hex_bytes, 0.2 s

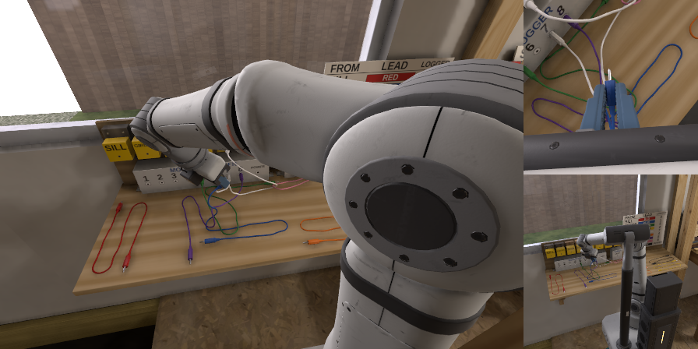R -99 363 439, 30 87 40, 81 -1 -59, 11. Base. Head -9 38. Camera 514, 0 61 79, 100 0 0

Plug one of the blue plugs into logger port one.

66E5A878E8F27F966AFFF800800800800800
